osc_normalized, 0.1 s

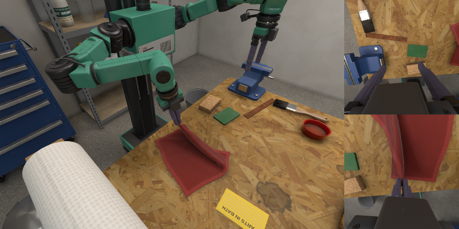R 430 -196 83, 7 21 -98, -32 -92 -22, 4. L 536 127 231, 0 0 -100, 0 -100 0, 80. Camera 743 -539 540, -52 52 -67, 72 69 -2

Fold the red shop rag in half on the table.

[-0.035, -0.088, -0.034, 0.054, -0.026, 0.011, 0.93, 0.000, 0.000, 0.000, 0.000, 0.000, 0.000, -1.00]
